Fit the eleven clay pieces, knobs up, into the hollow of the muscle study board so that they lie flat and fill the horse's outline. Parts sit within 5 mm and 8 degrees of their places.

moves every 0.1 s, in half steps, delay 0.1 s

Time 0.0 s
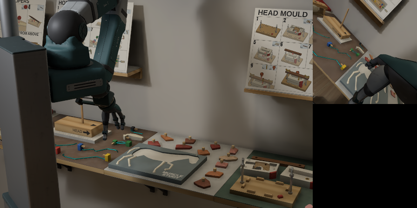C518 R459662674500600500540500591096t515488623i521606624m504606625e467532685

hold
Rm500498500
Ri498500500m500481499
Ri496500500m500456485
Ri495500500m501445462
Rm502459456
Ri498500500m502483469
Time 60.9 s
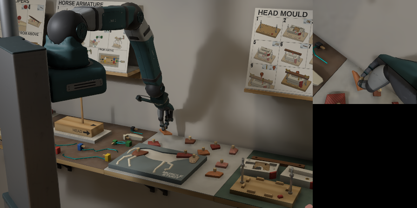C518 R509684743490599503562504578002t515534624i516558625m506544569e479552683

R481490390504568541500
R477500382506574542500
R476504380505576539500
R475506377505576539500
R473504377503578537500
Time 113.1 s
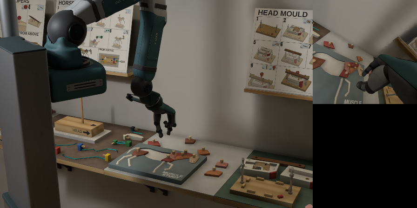C518 R509663671500600500579500561010t515529624i515564626m506544574e497523658

R505504497
R502506499500500500500
hold
R500502500
R500502500
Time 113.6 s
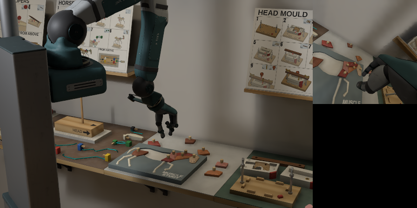C518 R509664671500600500580500561010t515529624i515564626m506544574e498524658

hold
hold
R507500498500502500500
R516500495500504500500
R543506488500510500500
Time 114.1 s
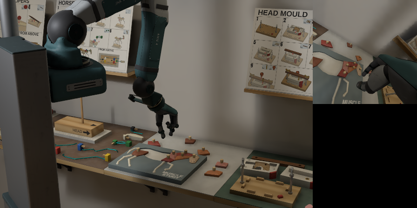C518 R510664671500600500580500560010t515529624i515564626m506544574e498524657

R571514480500516500500
R594534472500520500500
R608552468500522500500
R613568466500522500500
R614572464500520500500
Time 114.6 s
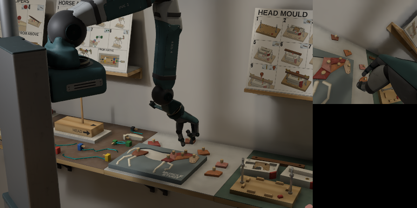C518 R534674665499600500589500545010t515529624i515564626m506544574e508533647

R602568466501516498500
R587558470501512498500
R558540480501508498500
R533522489
R512512493
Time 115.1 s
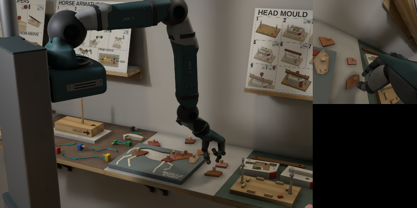C518 R553687659500600500593500536010t515529624i515564626m506544574e514547640

R504508495500500500500
R501506498500500500500
R500504500
hold
R500500500
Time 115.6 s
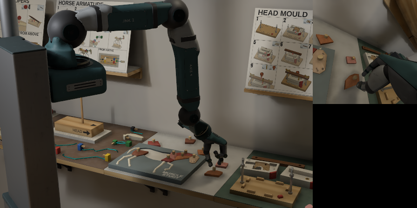C518 R553689659500600500593500536010t515529624i515564626m506544574e514549640

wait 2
R505504504
R508512509
R502524513500498500500
R495530515500496500500
R496526513
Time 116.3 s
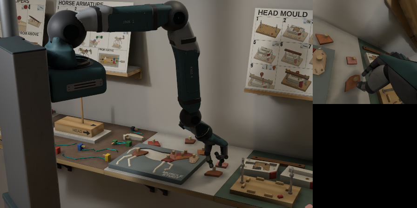C518 R554692660500600500593500537010t515529624i515564626m506544574e514553641

R497516510500498500500
R499508504
hold
hold
hold
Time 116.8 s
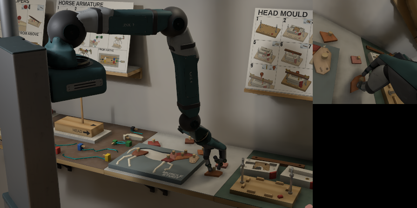C518 R554695662500600500593500538010t515529624i515564626m506544574e514556642

R498500501t500505500i500495500
hold
Rt500505500i500494500
Rt500501500i500498500
Rt500503499i501495499m500500498
Rm500500497
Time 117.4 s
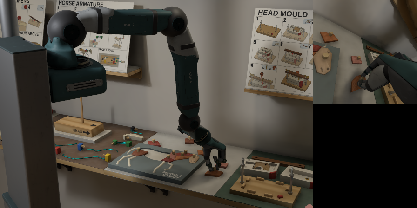C518 R553695662500600500593500538003t515534624i516559626m506544574e514556642

Rt500504499m500500497
Rm500500497
R499496502m500500497
R499492502
R500488500
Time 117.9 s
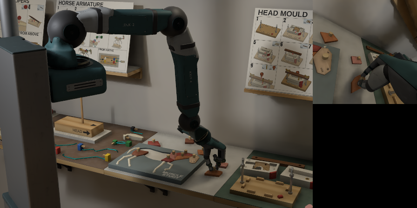C518 R553694662500600500593500538002t515534624i516558626m506544569e514555642

R500486500
R500484500
R500484500
R500490500
R500494500
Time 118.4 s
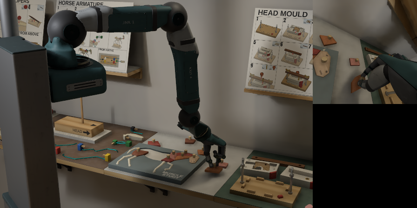C518 R553691662500600500593500538002t515534624i516558626m506544569e514552642

hold
hold
hold
R500490500
R498480499
R491470501502502501500
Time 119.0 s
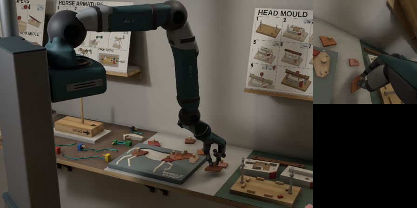C518 R553689662500600500593500538002t515534624i516558626m506544569e514549642

R479468502503504503500
R451476508510512507500
R423490514517520514500
R399498517519524519500t501504499
R387500520521526521500
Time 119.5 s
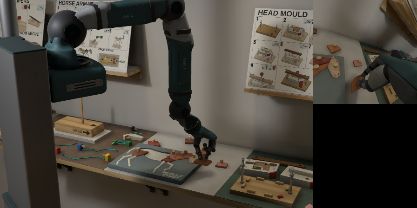C518 R538684665492599511596505526002t515534624i516558626m506544569e511543646

R381502520523528522500
R378502521521526521500
R380502522518524522500
R382502523518522522500
R389504522514518521500
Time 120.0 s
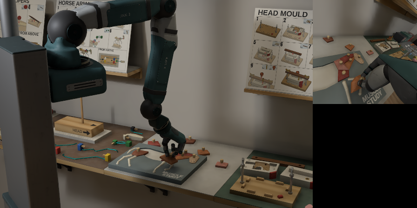C518 R507684671479592532598520506002t515534624i516558626m506544569e504544658

R402504520513514519500
R433512515509508513500
R462518509504504507500
R484520505
R494516505
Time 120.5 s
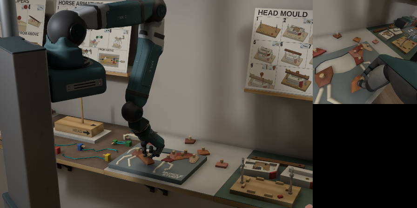C518 R492687674472588539595530501002t515534624i516558626m506544569e498549666

R496510505500498500500
R494506506
R495506509500496500500
R495508511500496500500
R495508511500496500500
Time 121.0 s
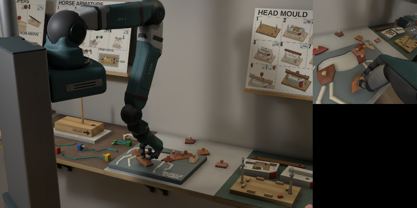C518 R491689676471587539595530503002t516533624i516557625m506544569e496552669

R493508510t501503499i500499499
R494506506500498500500t500501500i500499500
Rt500498500i500502500
Rt499493501i499509501m500500502
R499496502m500499503
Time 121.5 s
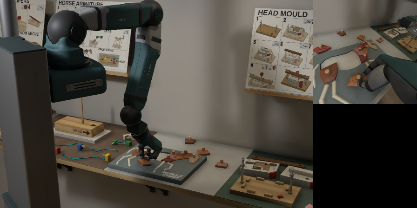C518 R489690677471587539595530505004t516532624i516558625m506544569e495553670

R499490502m500499503
R500484500t500499500m500500502
R500472500499496498500m500500502
R500462500497490495500m500500502
R500470500493474488500
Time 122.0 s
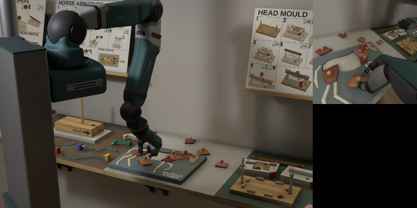C518 R489685677471588537596528508010t515529624i515565626m507543573e495547670

R500484500488456478500
R500492500481434465500
R498496499478422456500
R496498499476422455500
R494498498478434462500
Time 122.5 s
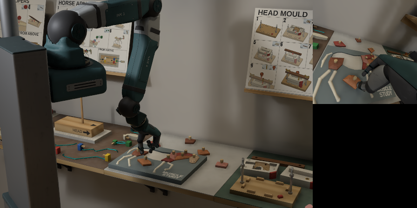C518 R490683676485598512586507551010t515529624i515565626m507543574e494545670

R496500499485456473500
R498504499492476485500
R498506499
R500506500
R500506500500500500500
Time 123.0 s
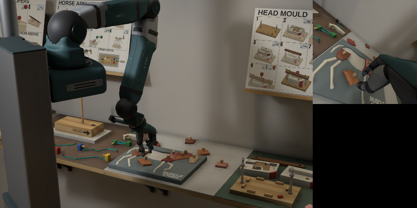C518 R490684675500600500568500573010t515529624i515565626m507543574e493547672

hold
hold
R500500500
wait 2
R498506512500496500500
R495512522500494500500
R496522528500492500500
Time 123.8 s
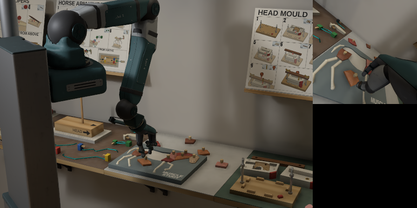C518 R490685677500600500566500575010t515529624i515565626m507543574e491548673

R496530526500494500500
R497526518500496500500
R498516508
hold
hold
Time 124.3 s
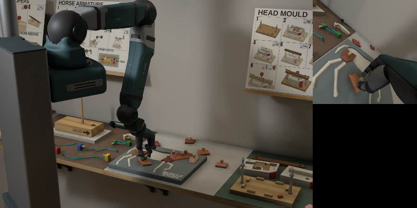C518 R489690681500600500564500577010t515529624i515565626m507543574e489553675

hold
R500500500t500505500i500494500
hold
R500502500t500505500i501494500
Rt500503499i501496499
Rt500504499i501495499m500500498
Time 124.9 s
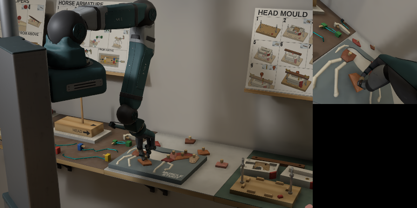C518 R489691681500600500564500577002t515534624i516559626m507543574e489553675

Rt500504499m500500497
Rm500500497
Rt500504499m500500497
hold
Rm500500498
hold
Rt500503499
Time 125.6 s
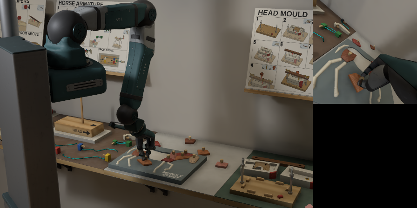C518 R489691681500600500564500577001t515534624i516558626m507544569e489553675

Ri500497499
R500496500m500500501
R500488500t501504499
R498482499499498498500i500496499
R498478499497494497500m500500499
R496480501490482493500
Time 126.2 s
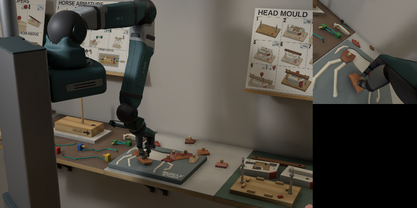C518 R489688681501600499563500578002t515534624i516558626m507544569e489550675

R490490499481464486500
R486498498474452482500
R484500497472446481500i500497499
R487504496477454485500t500503500
R492508498486472490500m500500501
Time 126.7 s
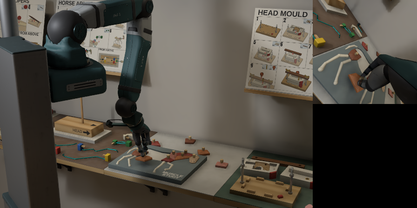C518 R487686680517597484532510594002t515534624i516558626m507544568e485546678

R496510499495488496500
R498512499498496499500t500503499i500498499
R500510500t500502499i500499499m500500501
R502506499m500500502
R505504497500502500500
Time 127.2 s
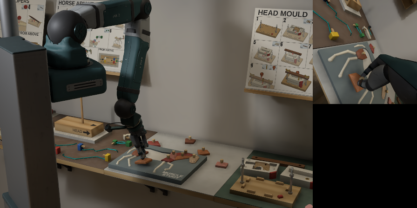C518 R487689679522596482524513596002t515534625i516558625m507544570e485548678

R506506495t501504499i501496499
R506506495500502500500m500500499
R504504495500502500500m500500498
R503502497t500502500i500498500m500500499
Rt499500500i499500500m500500501
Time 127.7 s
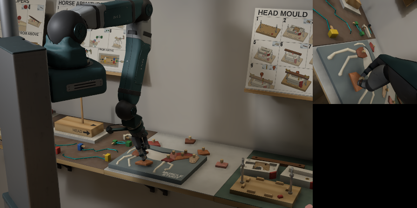C518 R488690678522596481525513596002t516534624i516558625m507544570e486550677

Rt500498500i500503500
Rt500496500i500505500
R501496498t500495500
R501488498i499504500m500500501
R502478501502502501500t500498500m500500502
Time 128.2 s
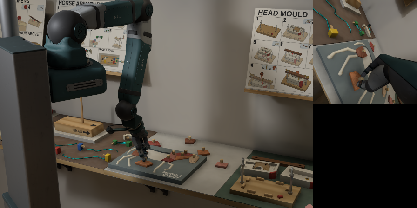C518 R488690678522596481526513596009t515530625i516563626m507544571e486549677

R502466501502504501500
R503466497507516504500m499500502
R507476490515534511500
R511488485524550518500
R514496483528560519500
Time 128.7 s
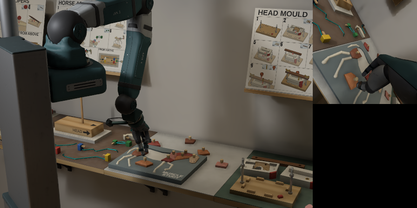C518 R488683677514598486541507591011t515528625i515564626m506544574e489544675

R513500485526552518500
R508502488517534512500
R504504493509518505500
R501506496
R501506498
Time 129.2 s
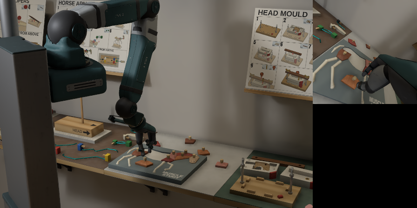C518 R490683675500600500568500573011t515528625i515564626m506544574e492547672

R500506500
hold
hold
hold
R500504506500498500500
R498512514500496500500
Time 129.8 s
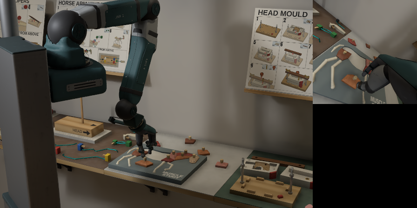C518 R490684675500600500568500573011t515528625i515564626m506544574e492548672

R493524515500494500500
R490530512500494500500
R492526506
R495516503t500506500i501494500
hold
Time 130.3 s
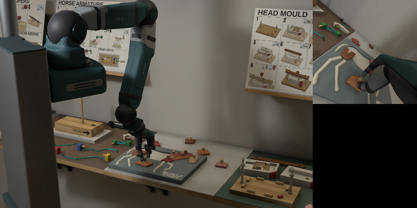C518 R488690678500600500565500576010t515529625i515564626m506544574e490554674

Rt500506500
R500500500t500504499i500496499
Rt500504499i500495499m500500497
Rt500505499
R500500500m500500497
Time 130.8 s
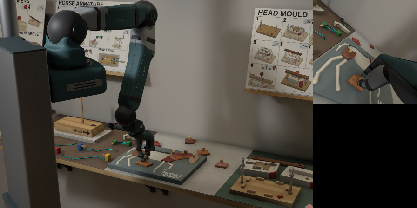C518 R488691678500600500565500576002t515534625i516558626m506544573e490554674

Rm500500497
Rt500503499
Rt500502499i500497499m500500499
Ri500498499m500500501
R500492500t500502499
R500482500i500499500
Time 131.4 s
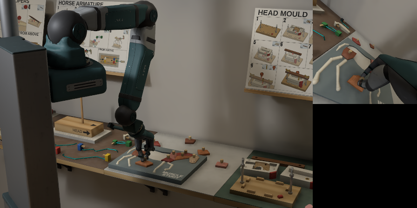C518 R488690678500600500565500576002t515534624i516558625m506544570e490554674

R500468506500498500500t500504499i500497499
R500462515500496500500i501496499
R502472542500492500500t501505499m500500499
R502488574500486500500m500500498
R502498603500482500500
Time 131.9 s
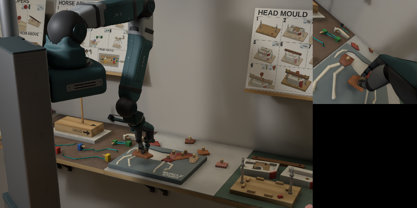C518 R489684686500600500560500580001t515535624i516558626m506544570e486545677

R502498618500480500500t500504499i500496499
R500500615500482500500
R501502601500486500500
R500512569500492500500t500503499
R498520539500496500500
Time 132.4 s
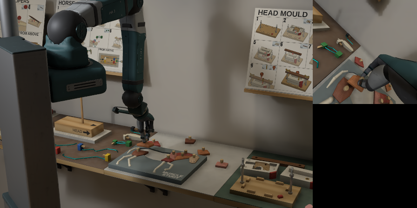C518 R489685712500600499549500587001t515535624i516558626m506544569e477544683

R498518514t500502500i500497499m500500501
R499512504
R500506500
Ri500498499m500500501
Rm500499502
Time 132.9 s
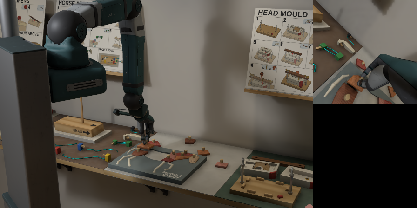C518 R489688714500600499548500588002t515534625i516558626m506544570e476547684

Rt500502499
Ri500499500
Rm500500501
R500502500t501505499i501496499m500501500
R500506500500502500500m500501499
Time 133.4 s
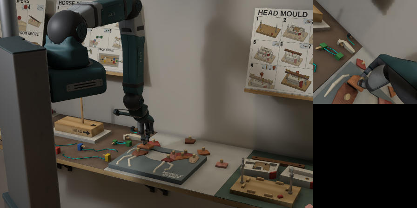C518 R489688714500600500548500588002t515534624i516559626m506543572e476547684

R500508500499502502500i501495499m500500498
R500510500499502502500m500500498
R499512502t500503499i500496499m500500498
R499512502i500497499m500500499
R500510500t500502499
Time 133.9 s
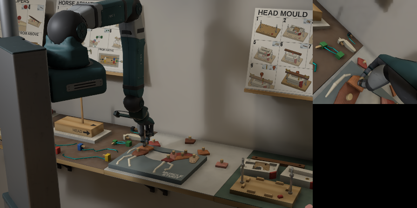C518 R489691714499600499549501587002t515534625i516558626m506544569e476550684

R501508498i500498499m500500501
R500504500m500500502
R499502502
Rt501505499i501496499
R499500502m500500499
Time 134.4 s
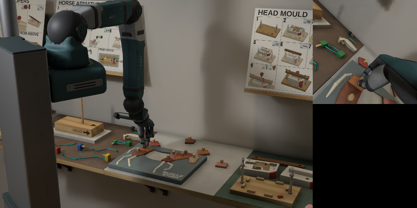C518 R489692714499600499549501587002t515534624i516558626m506544571e476551684

R499500502m500500498
R499502502
Rt500504499
hold
hold
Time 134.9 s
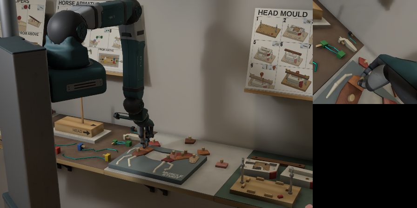C518 R489692715499600499549501587001t515534624i516558626m506544569e476551684

Rt500502499i500498499
Rt501500500i500500501
Rt500498500i500502500
Rt500496500i500504500
Rt500494500i499507499m500500501
Rt500496500i499506500m500500502
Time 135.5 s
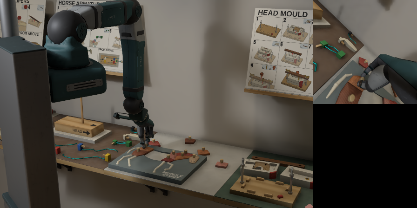C518 R489692715499600499549501587008t515530624i516561626m506544569e476551684

Rm500500502
R500500500m500500502
Rm500500502
Rt500501500m500500502
R500494500m500500502
R500488500
R501480502m500500501
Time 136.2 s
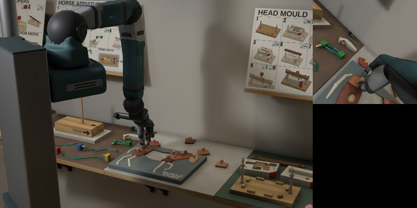C518 R489692715499600499549501587011t515529624i515565626m506544573e476551684

R504474507
R512478522
R525488547501498498500
R533498564
R537500572
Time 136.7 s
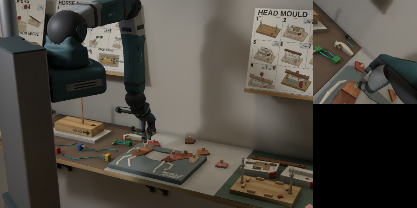C518 R492687722500600500548500587010t515529624i515565626m506544574e476548684

R530500559
R520500537
R509502517
R503506505
R500506500
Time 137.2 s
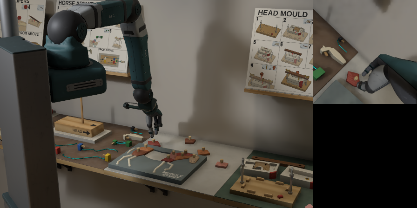C518 R498688732500600500548501588010t515529624i515565626m506544574e476550684

R500504500
R502502501
R500502500501500498500
hold
hold
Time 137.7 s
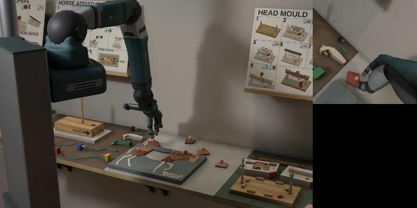C518 R498689733500600500548500588010t515529624i515565626m506544574e476551684

R500500500500500500500
R501502504
R501506511
R500516513500498500500
R497528510
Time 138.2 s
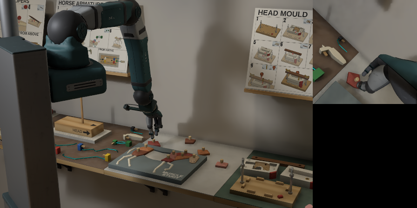C518 R498690734500600500548500588010t515529624i515565626m506544574e475553685

R494530505500498500500
R495522503
R498510501
hold
hold
